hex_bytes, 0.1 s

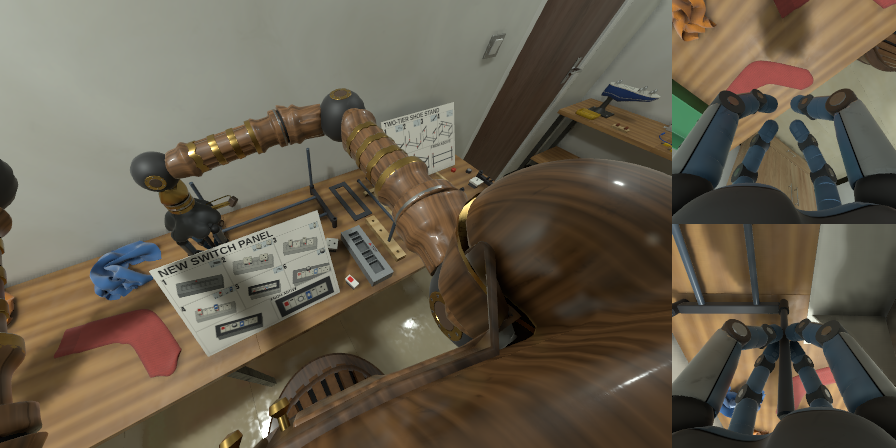R -372 582 373, 0 100 -1, -28 -1 -96, 12, tips 0 -15 178, 16 0 179, 0 16 179, -15 0 179. L -811 387 -22, 0 100 0, 85 0 53, 30, tips 0 25 179, 25 0 179, 0 -25 179, -25 0 179. Base. Head -32 51. Camera 1535, 0 78 62, 100 0 0

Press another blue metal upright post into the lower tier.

800800800800800800D9D8007C78138468008078008528097AD800808800800800800800800D8D800800800800800800800800800800800800800800800800800
